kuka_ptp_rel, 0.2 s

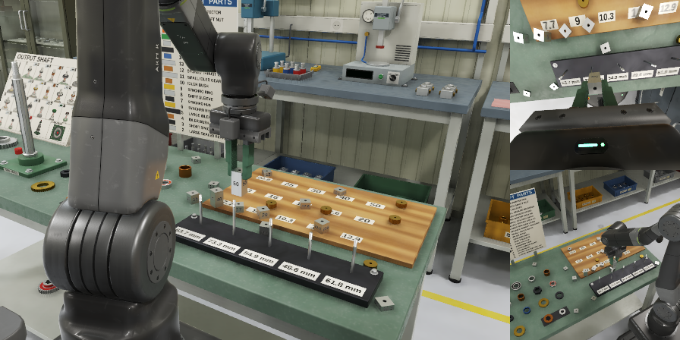R joints -18 19 104 0 57 20, 431 52 150, 0 0 -100, -3 -100 0, 24. Torso joints 381. Base. Camera -254 -365 468, 81 45 -37, 50 -87 2

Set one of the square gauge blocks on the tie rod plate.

PTP_REL {A1 -1.22, A2 0.24, A3 0.61, A4 0.12, A5 -0.62, A6 -0.21}
GRIP(0.0)
